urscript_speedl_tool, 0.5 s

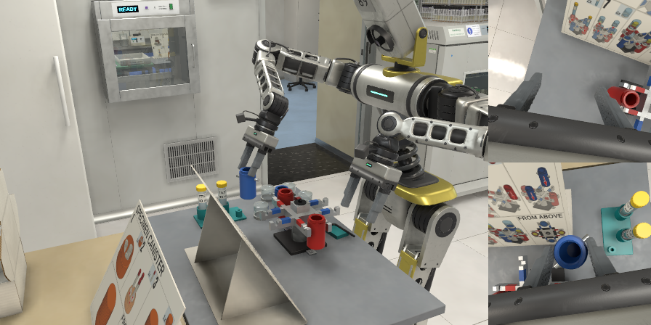R -7 501 1234, -43 87 -24, -49 -1 87, 50. L 251 489 934, -37 91 -18, -44 0 90, 80. Base. Camera 722, -1 36 93, 100 3 0

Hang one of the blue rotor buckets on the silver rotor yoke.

speedl(in_tool([-0.045, -0.110, -0.025, -0.33, 0.00, 0.59]), a=5) # right
rq_move(163) # right
speedl(in_tool([0.000, 0.000, 0.000, 0.00, 0.00, 0.00]), a=5) # left
rq_move(69) # left
set_base([0.000, 0.000, 0.000])
